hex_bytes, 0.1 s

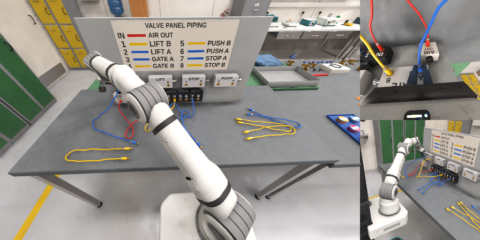R -361 412 674, -2 85 52, -100 0 -4, 12. Base. Head -3 46. Camera 597, 0 72 70, 100 0 0

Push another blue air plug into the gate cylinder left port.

7F77FF8078008087FEBE9800800800800800
